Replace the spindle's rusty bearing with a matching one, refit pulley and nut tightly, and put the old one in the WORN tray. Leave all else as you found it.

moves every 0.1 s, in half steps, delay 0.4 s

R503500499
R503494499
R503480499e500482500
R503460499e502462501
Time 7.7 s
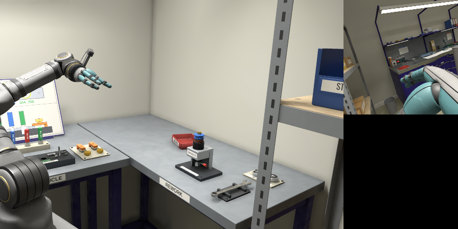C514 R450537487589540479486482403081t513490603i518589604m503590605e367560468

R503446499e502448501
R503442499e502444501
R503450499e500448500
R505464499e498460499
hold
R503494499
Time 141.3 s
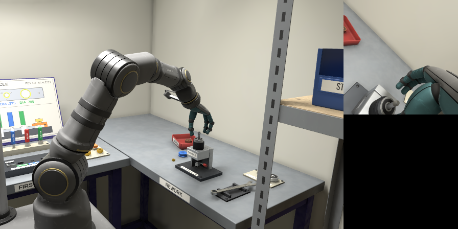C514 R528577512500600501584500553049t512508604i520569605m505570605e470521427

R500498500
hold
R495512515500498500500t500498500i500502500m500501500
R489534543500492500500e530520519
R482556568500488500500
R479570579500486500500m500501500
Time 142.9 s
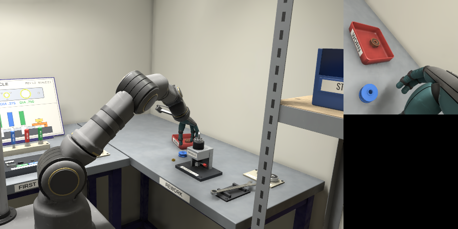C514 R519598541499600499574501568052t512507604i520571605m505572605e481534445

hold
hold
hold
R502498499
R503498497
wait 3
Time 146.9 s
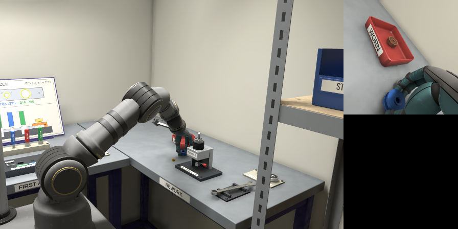C514 R517610548500600500571500571028t512518604i520559605m505559605e483542453

Rt501513497i499493498m500494498
hold
hold
R510468474500504500500t501514497i499492498
R517436449500508500500
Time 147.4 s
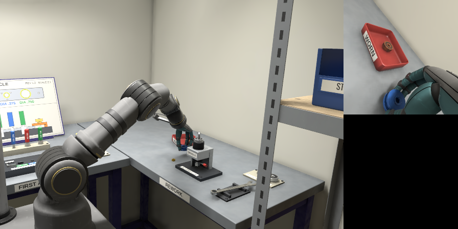C514 R517605547500600500571500571028t512518604i520559605m505559605e483541452

R524410428500512500500
R521404421500514500500m500493498
R521406421498514499500t501515496e478452435
R523406421498514499500
R524406419498514501500
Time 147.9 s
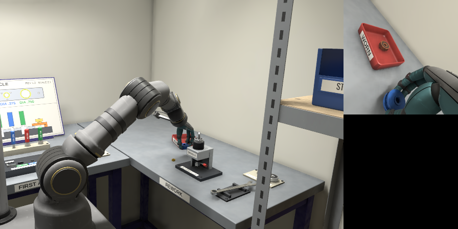C514 R518601544500600500572500569028t512518604i520559605m505559605e482538449

R524410418499514502500
R527434408500516500500
R528462404500516500500
R522484425500514500500
hold
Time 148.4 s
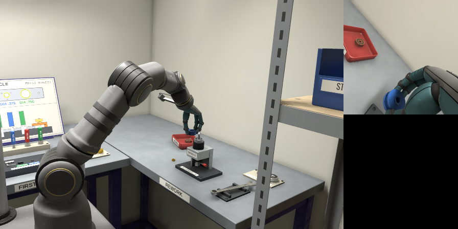C514 R523581528500600500579500562028t512519604i520559605m505559605e477527436

R506500487
hold
hold
hold
hold
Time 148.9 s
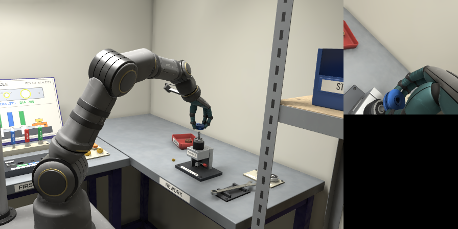C514 R528573511500600501584500554028t512519604i520559605m505559605e469520426

R500502500
R500504500
R500508500
R500508500498498499500
R501510498
R501510498
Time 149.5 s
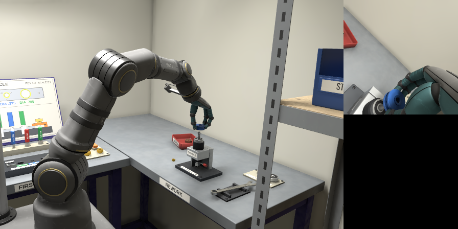C514 R528573511500600500585500553028t512519604i520559605m505559605e469520426

R501510498
R502512501
R502516501
R500518500
R501520498
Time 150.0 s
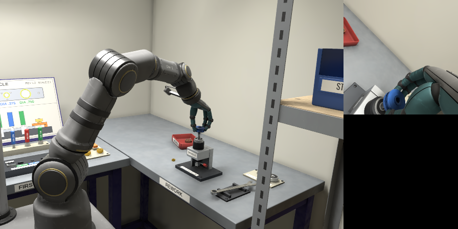C514 R528575511500600499584500554028t512519604i520559605m505559605e469520427

R501522498
R501518498
R500512500
R500508500
R502508499
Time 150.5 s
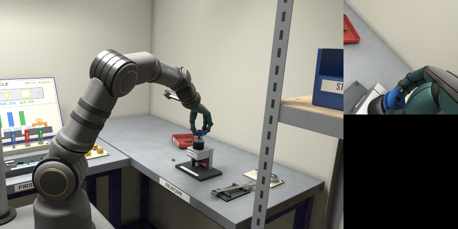C514 R528579511500600499584500554028t512519604i520559605m505559605e470521427

hold
hold
hold
hold
R501500498t501511498i499494499m500494498
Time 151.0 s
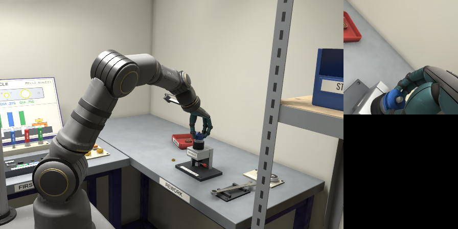C514 R528581511500600500584500554027t512519604i520559605m505559605e470521427

Rt500504500i500498500m500498500
Rt500499500i500501500m500501500
Rt500499500i500501500
Rt500498500i500502500m500502500
Rt500498500i500502500m500503500
Rt500494500i500506500m500507500
Rt500491500i500511500m500511500
Ri500508500
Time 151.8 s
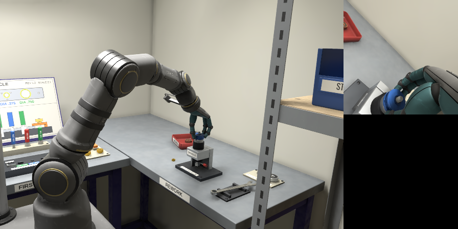C514 R528581511500600499584500554031t512517604i520561605m505560605e470521427

Rm500505500
hold
hold
R502498501
R502490501
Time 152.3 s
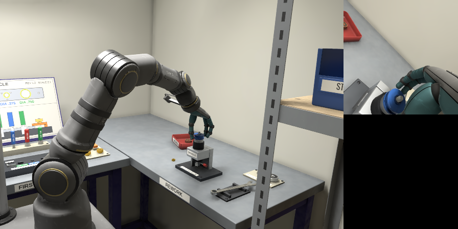C514 R528581511500600499584500554050t512508604i520571605m505571605e470521427

R500478500
R500462500e500498494
R500450500
R502460499
hold
R501492498
R500498500
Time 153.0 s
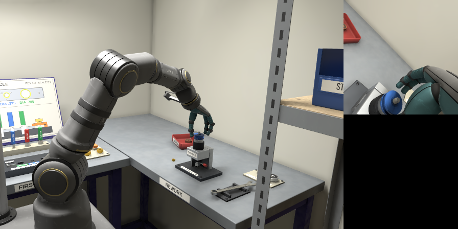C514 R528578511500600499584500554052t512507604i520571605m505572605e470521427

hold
hold
hold
hold
R502500501
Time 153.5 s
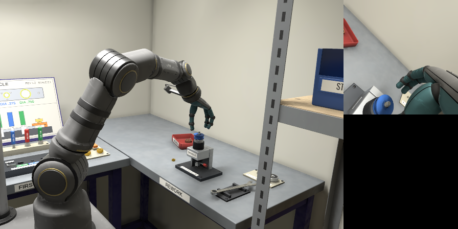C514 R528573511500600499584500554052t512507604i520571605m505572605e470520426

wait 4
Rt501498500i499503500m500496499
Rt501493501i497509501m499484491
Rt500487500i495514500m499469475
Rt500485499i495514498m500471463
Rt500489498i495508498m501483468
hold
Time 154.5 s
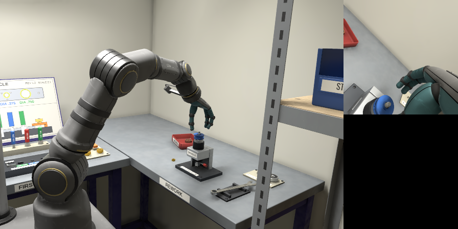C514 R528573511500600499584500554052t512506604i520573605m505569605e470520426

Rm500499493
hold
R497504503t500507501i500498501
R481518523500494500500t500510499i500493501
R464536545500486500500t500513494i500489497
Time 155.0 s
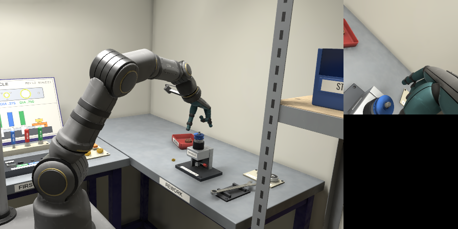C514 R528573511500600499584500554060t513490603i513588604m505537564e470520426

R453560559500482500500t500513487i500488491
R451580559502484501500t500510488i500491488
R455590553502484501500t501511492i500492489
R456594551500484500500t502511497i501490494
R457594552500484500500i501490497e528530540
R457594552500486500500
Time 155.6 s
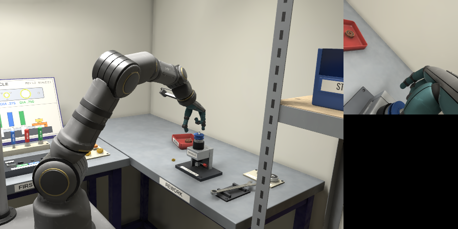C514 R523579517500600499581500559039t512505599i513575603m505537563e471522429

R458594550502486501500t500503500i501495500
R459590546502486501500i501496500
R471564533
R485532516500494500500t500502500i500498500
Rt500499499i500498499
